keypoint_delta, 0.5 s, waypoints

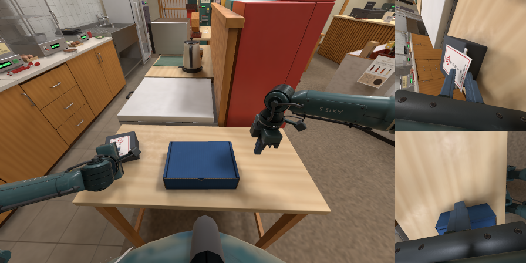R 215 411 363, -1 100 0, -1 0 -100, 0. L -298 443 375, -27 55 79, 18 83 -52, 20. Base. Camera 533, 0 66 75, 100 0 0

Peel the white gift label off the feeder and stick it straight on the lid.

R500500500502499500502499500 L500500500497485509503515490 B500500500
